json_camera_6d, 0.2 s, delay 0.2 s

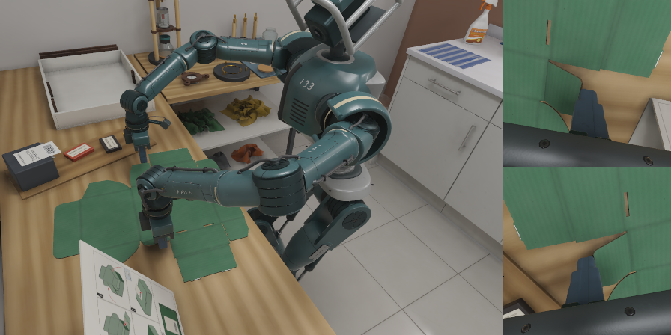R -355 -29 1153, -7 77 63, 36 61 -71, 0. L -227 192 897, -8 77 64, 36 62 -70, 0. Base. Camera 1614, 7 -77 -64
{"right": {"position": [-0.355, -0.029, 1.153], "rotation": [0.929, -0.184, 0.321, 0.365, 0.608, -0.706], "gripper": 0.000}, "left": {"position": [-0.227, 0.192, 0.897], "rotation": [0.928, -0.178, 0.327, 0.364, 0.616, -0.698], "gripper": 0.000}, "base": [0.000, 0.000, 0.000]}

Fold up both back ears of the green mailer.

{"right": {"position": [-0.367, -0.006, 1.189], "rotation": [0.929, -0.184, 0.320, 0.363, 0.609, -0.705], "gripper": 0.001}, "left": {"position": [-0.224, 0.234, 0.911], "rotation": [0.928, -0.178, 0.327, 0.364, 0.619, -0.696], "gripper": 0.000}, "base": [0.000, 0.000, 0.000]}
